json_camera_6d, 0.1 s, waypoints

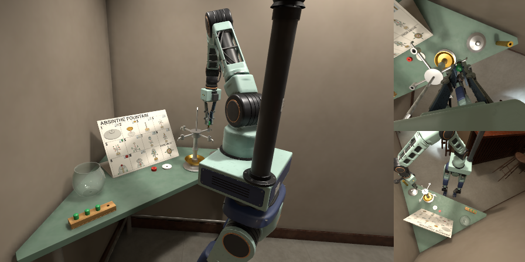R 68 -55 1312, -5 93 35, 85 -15 50, 16. Base. Camera 658, 5 -94 -35
{"arm": {"position": [0.068, -0.055, 1.312], "rotation": [-0.518, -0.327, 0.790, 0.854, -0.145, 0.500], "gripper": 0.016}, "base": [0.000, 0.000, 0.000]}

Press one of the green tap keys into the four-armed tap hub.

{"arm": {"position": [0.068, -0.040, 1.318], "rotation": [-0.518, -0.328, 0.790, 0.854, -0.145, 0.500], "gripper": 0.000}, "base": [-0.001, 0.000, 0.000]}
